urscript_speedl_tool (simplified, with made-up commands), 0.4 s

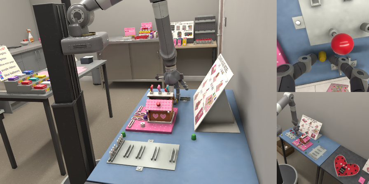R 176 518 1245, 12 99 0, 46 -6 88, 28, tips 0 -27 176, 30 125 157, 0 24 178, -30 125 157. Base. Camera 546, -3 34 94, 100 9 0

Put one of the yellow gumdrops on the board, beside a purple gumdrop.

speedl(in_tool([0.000, 0.000, 0.000, 0.00, 0.00, 0.00]), a=5)
rq_move(232)
set_thumb([0.000, 0.016, 0.000])
set_index([0.000, 0.000, 0.000])
set_middle([0.000, -0.013, 0.000])
set_ring([0.000, 0.000, 0.000])
set_base([0.000, 0.000, 0.000])
